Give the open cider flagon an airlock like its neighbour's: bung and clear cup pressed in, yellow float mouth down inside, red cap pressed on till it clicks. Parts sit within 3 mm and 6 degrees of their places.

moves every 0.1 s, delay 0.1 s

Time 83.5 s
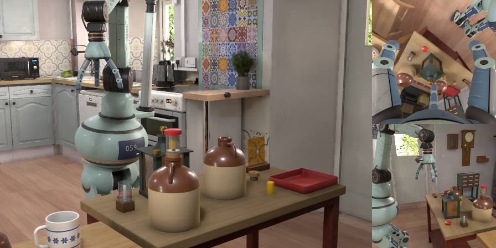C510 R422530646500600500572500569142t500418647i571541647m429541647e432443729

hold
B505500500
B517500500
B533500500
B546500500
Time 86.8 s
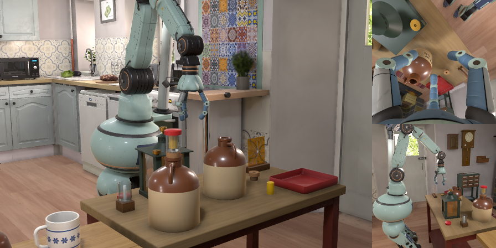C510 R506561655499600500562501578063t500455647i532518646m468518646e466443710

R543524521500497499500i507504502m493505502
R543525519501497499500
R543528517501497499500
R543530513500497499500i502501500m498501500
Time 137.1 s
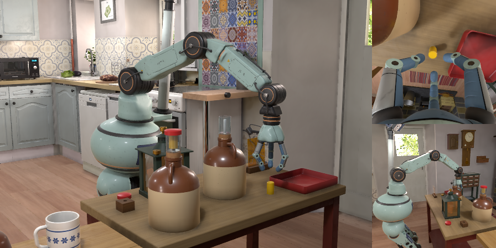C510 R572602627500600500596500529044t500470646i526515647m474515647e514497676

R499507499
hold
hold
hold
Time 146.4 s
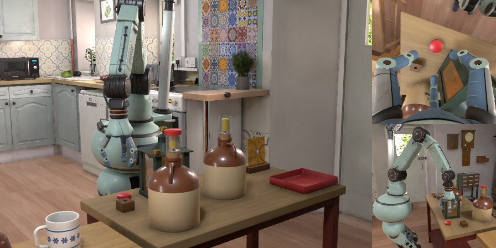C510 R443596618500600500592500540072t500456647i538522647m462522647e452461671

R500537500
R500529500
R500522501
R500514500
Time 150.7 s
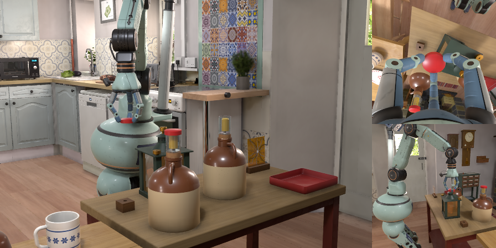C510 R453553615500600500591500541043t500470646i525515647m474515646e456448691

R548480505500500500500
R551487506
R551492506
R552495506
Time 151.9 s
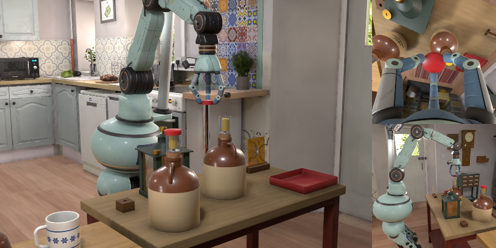C510 R520542623500600500591500541043t500471646i525515647m474515646e476452693

R531499504
R522499503
R513500502
R507500501
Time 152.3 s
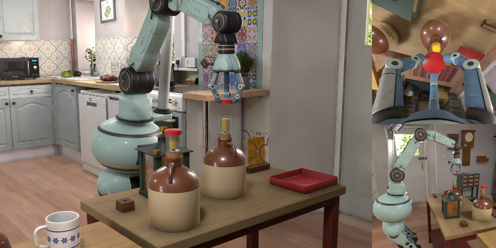C510 R534541624500600500591500541043t500471646i525515647m474515646e482456691

hold
hold
hold
hold
hold
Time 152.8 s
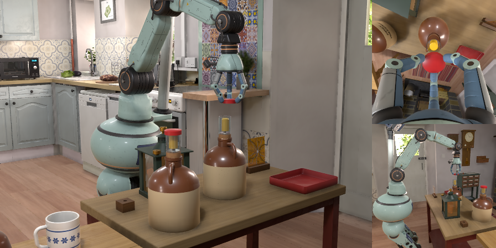C510 R535541625500600500591500541043t500471646i525515647m474515646e483456690

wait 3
R496507502
R493516505
R492520506
R493520505
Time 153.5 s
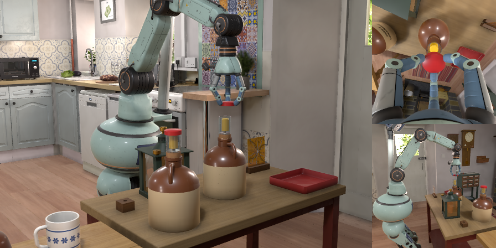C510 R534545626500600500591500541043t500471646i525515647m474515646e482456691

R496517503
R499512501
R500507500
R500504500
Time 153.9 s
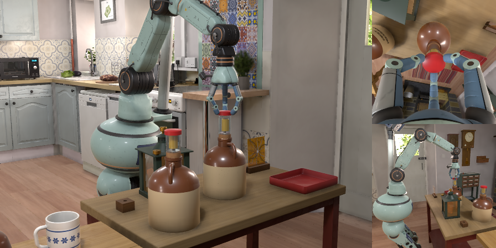C510 R532552627500600500591500541043t500471646i525515647m474515646e483456690

R500503500
R500502500
R500501500
hold
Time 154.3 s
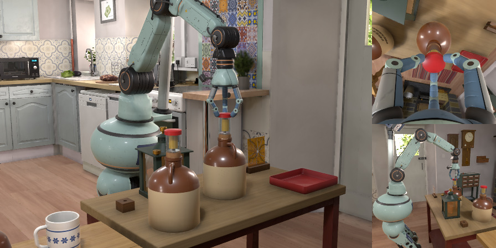C510 R532553627500600500591500541043t500471646i525515647m474515646e483456690

hold
R500502500t500506498i491495497m510496497
R500503500t500501500i499500500m501500500
R500503500t500498500i502501500m498501500
R500500500t500496500i503502500m497501500
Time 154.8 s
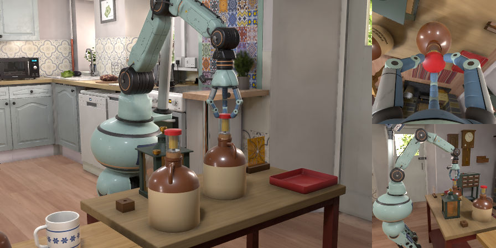C510 R532554627500600500591500541045t500470646i526516647m474515647e483456690

R500494500
R500488500
R500491500m499501500
hold
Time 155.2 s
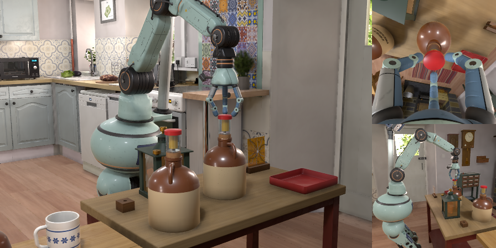C510 R532551627500600500591500541052t500466646i529517647m471517647e482456690

R500500500
hold
Rt500510501i492495500m508495500
Rt500517501i486491500m515491500
Rt500514500
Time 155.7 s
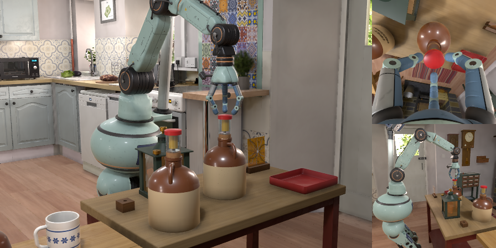C510 R532551627500600500591500541048t500468647i528517647m472516647e482456691

Ri492495499
hold
hold
hold
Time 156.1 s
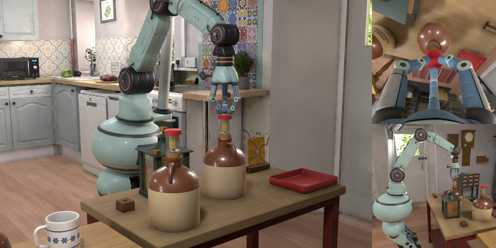C510 R532551627500600500591500541019t500482647i515509647m485508647e482456691

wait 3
R500501500
R500503500
R500504500
R500504500
R500506500t500501500
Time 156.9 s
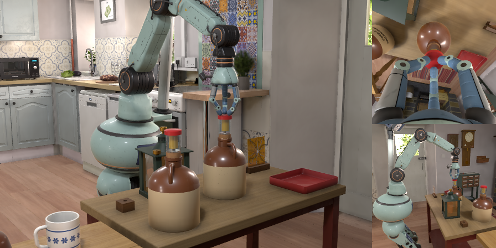C510 R532552627500600500591500541019t500482647i515509647m485508647e483456690

R500509500m499501500
R500512500t500502500i499500500
R500514500
Ri499499501
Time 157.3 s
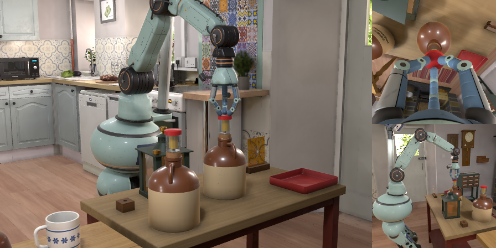C510 R532553627501600499591500541019t500483646i515509646m485509646e483456690

R501513500
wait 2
R501509500t500499501i501499501m500499501
R501504500t500498501m500498501
R501499500i502499502m500497502
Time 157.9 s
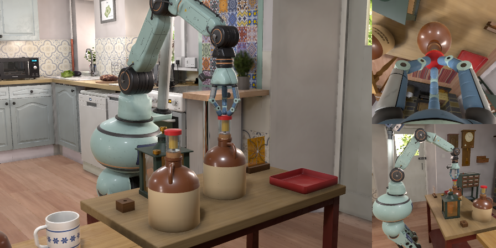C510 R532553627500600499591500541018t500483646i514509646m485509646e483456690

R501495500t500498501
R500494500t500499500
Rt500501499i499500499m500501499
hold
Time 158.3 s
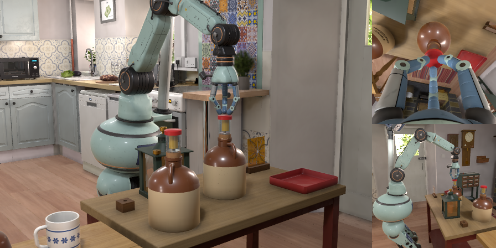C510 R532551627500600500591500541020t500481647i516508648m485507648e482456691

Ri499501499m500502499
hold
Rt500498501i502502500m498502500
R499493501t500486501i512507500m488507500
R497483502t500482500i516509500m484509500
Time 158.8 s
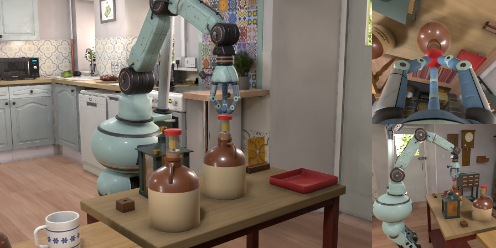C510 R532551627500600500591500541020t500482647i515509647m485509647e482456691

R489478508
R479479515
R476482517
R477486516
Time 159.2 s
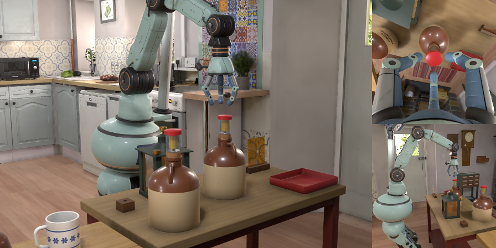C510 R527542631501600500591500541054t500465647i530517647m470517647e477451696

R482491512
R488494509
R494498505
hold
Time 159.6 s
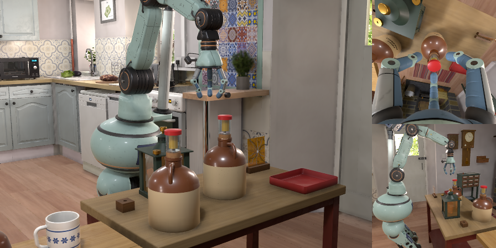C510 R519538636501600500591500541056t500464647i531518647m469518647e471446703

R500500500
hold
hold
hold
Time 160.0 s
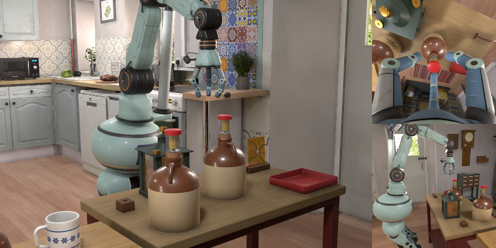C510 R519538637500600500591500541056t500464647i531518647m469518647e471446704

hold
hold
hold
hold
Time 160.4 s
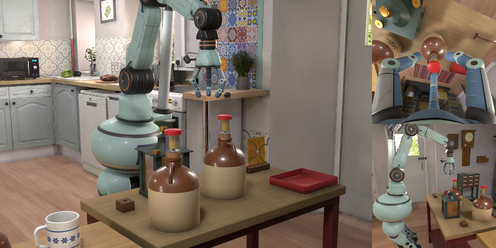C510 R519538637500600500591500541056t500464647i531518647m469518647e471446703

hold
hold
hold
hold
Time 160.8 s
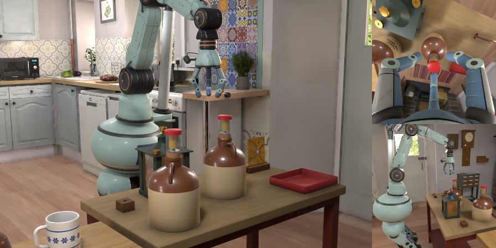C510 R519538637500600500591500541056t500464647i531518647m469518647e471446703

done
